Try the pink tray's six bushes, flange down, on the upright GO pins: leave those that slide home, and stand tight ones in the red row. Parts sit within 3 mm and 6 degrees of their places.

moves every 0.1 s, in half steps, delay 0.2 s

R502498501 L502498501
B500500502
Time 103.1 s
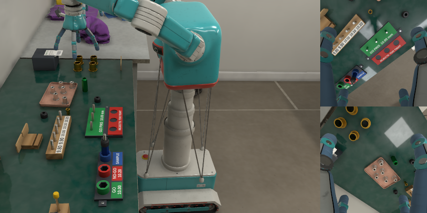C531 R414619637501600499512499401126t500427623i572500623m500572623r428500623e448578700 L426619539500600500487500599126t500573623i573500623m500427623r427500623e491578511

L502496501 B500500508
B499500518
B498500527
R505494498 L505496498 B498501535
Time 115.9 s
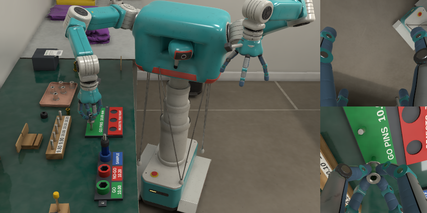C531 R439678519500600500555500417014t500486622i513500622m500513622r486500623e417608586 L572619505500600501404500529126t500573623i573500623m500427623r427500623e624578554

R574494508e529488485
R575510509
R560530509
R541546506
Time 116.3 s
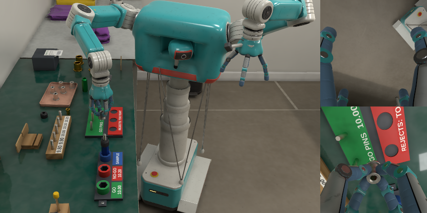C531 R453677520500600500555500417014t500486622i513500622m500513622r486500623e422606584 L572619505500600500404500529126t500573623i573500623m500427623r427500623e624578554

R522546504
R508536502
R502518501
hold
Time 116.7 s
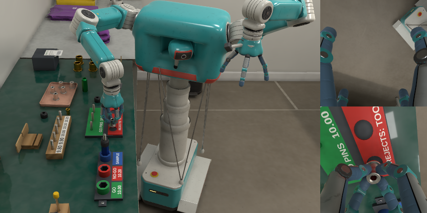C531 R459687521500600500555500417014t500486622i513500622m500513622r486500623e425611581 L572619505500600500404500529126t500573623i573500623m500427623r427500623e624578554

hold
R502498501
R502502501
R500506500
R500510500
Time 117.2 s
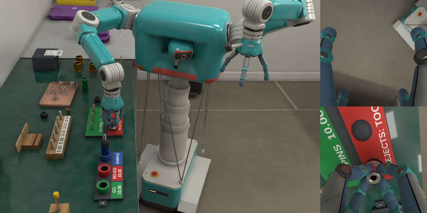C531 R459688521500600500555500417014t500486622i513500622m500513622r486500623e425612581 L572619505500600500404500529126t500573623i573500623m500427623r427500623e624578554

hold
R501500503
hold
hold
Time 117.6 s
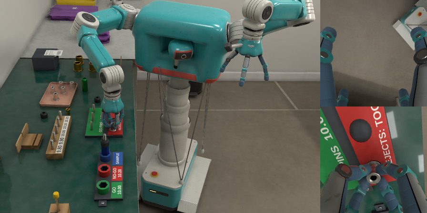C531 R459690521500600500555500417014t500486622i513500622m500513622r486500623e425613580 L572619505500600500404500529126t500573623i573500623m500427623r427500623e624578554

Rt500511494i483500490m500483490r518500490
Rt500504498i494500497m500494497r506500497
Rt500499500i501500500m500501500r499500500
Rt500498500i502500500m500502500r498500500
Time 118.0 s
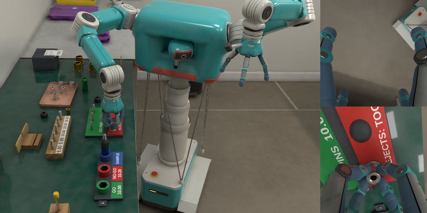C531 R459690521500600500555500417015t500486622i514500623m500514623r486500623e425613581 L572619505500600500404500529126t500573623i573500623m500427623r427500623e624578554

Rt500497500i503500500m500503500r497500500
R501492503t500496500i504500500m500504500r497500500
R501472503t500495500i505500500m500505500r495500500
R498448504e498464508
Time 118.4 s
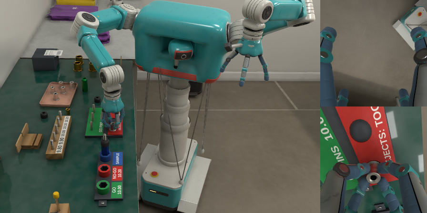C531 R459689521500600500555500417021t500482623i517500623m500517623r483500623e425613581 L572619505500600500404500529126t500573623i573500623m500427623r427500623e624578554

R485426513i503500500m500503500e485452517
R470418526r498500500
R446434543
R429458557
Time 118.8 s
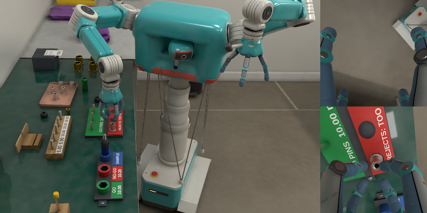C531 R456676523500600500555500417029t500479623i521500623m500521623r479500623e421604584 L572619505500600500404500529126t500573623i573500623m500427623r427500623e624578554

R419478563e428478563
R416490564e432482568
R417496567e435490571
R417498567e441494574
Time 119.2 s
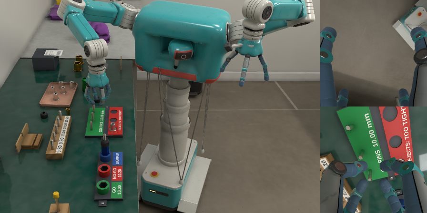C531 R439670536500600500555500417029t500479623i521500623m500522623r478500623e406598598 L572619505500600500404500529126t500573623i573500623m500427623r427500623e624578554

R415498566e446496576
R416498564e452498577
R415498566e458498580
R417498567
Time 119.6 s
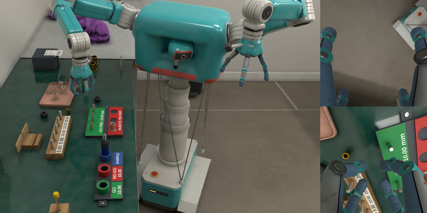C531 R421670550500600500556499417029t500479623i521500623m500522623r478500623e394597615 L572619505500600501404500529126t500573623i573500623m500427623r427500623e624578554

R418498565
R415500566
R418504565
R422508561
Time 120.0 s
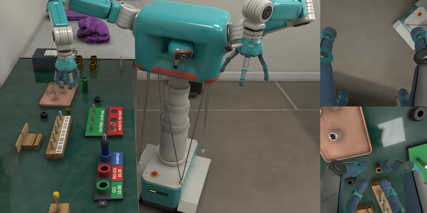C531 R403671564500600500555500417029t500479623i521500623m500522623r478500623e387598633 L572619505500600500404500529126t500573623i573500623m500427623r427500623e624578554

R439518549
R459524531
R479516517
hold
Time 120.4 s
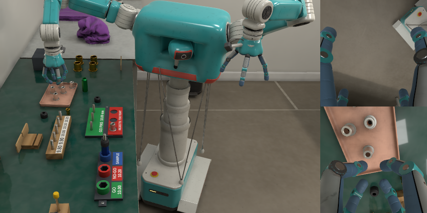C531 R390675575500600500556500417029t500479623i521500623m500522623r478500623e384601644 L572619505500600500404500529126t500573623i573500623m500427623r427500623e624578554

hold
hold
hold
hold
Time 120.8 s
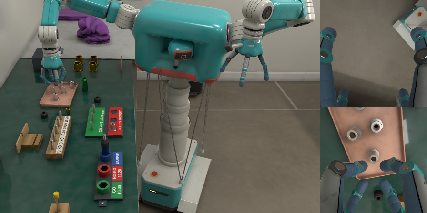C531 R389675575500600500555500417029t500479623i521500623m500522623r478500623e384601645 L572619505500600500404500529126t500573623i573500623m500427623r427500623e624578554

R501498498
hold
hold
hold
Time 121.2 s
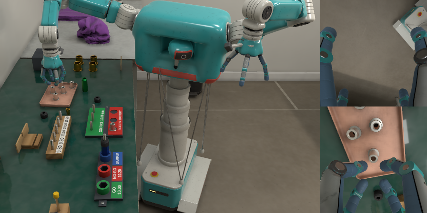C531 R389675575500600500555500417029t500479623i521500623m500522623r478500623e384601644 L572619505500600500404500529126t500573623i573500623m500427623r427500623e624578554

R499518502
R499542502
R497556501e499510484
R500558500
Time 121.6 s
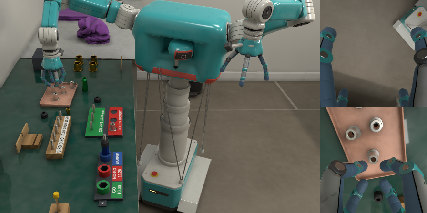C531 R389680575500600500555500417029t500479623i521500623m500522623r478500623e384602643 L572619505500600500404500529126t500573623i573500623m500427623r427500623e624578554

R500546500
R501530503
R501514503
R501506503t500503500i496500500m500496500r504500500
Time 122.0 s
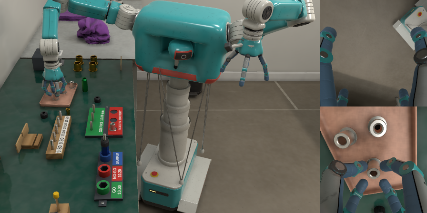C531 R389690575500600500556500417029t500479623i521500623m500522623r478500623e384605640 L572619505500600500404500529126t500573623i573500623m500427623r427500623e624578554

R500502500t500504500r505500500
Ri496500500m500495500r505500500
Rt500504500i495500500m500495500r505500500
Rt500504500m500495500r505500500
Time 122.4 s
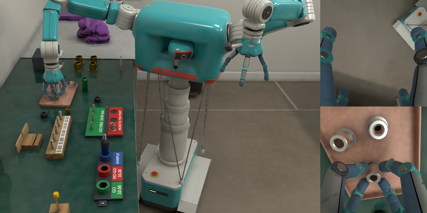C531 R389692575500600500555500417023t500482623i518500623m500518623r482500623e384605639 L572619505500600500404500529126t500573623i573500623m500427623r427500623e624578554

Rt500504500i495500500m500495500r505500500
Rt500499500i499500500m500499500r502500500
Rt500506497i490500495m500490495r510500495
Rt500512493i481500489m500482489r518500489
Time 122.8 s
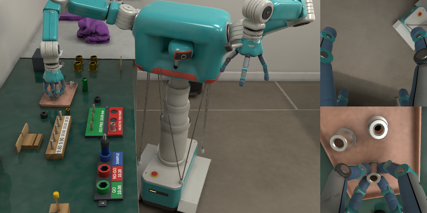C531 R389692575500600500555500417018t500484623i516500624m500515624r485500624e384605639 L572619505500600500404500529126t500573623i573500623m500427623r427500623e624578554

Rt500517491i476500485m500477485r524500484
Rt500515491r523500485
R501490503r522500486
R501478503
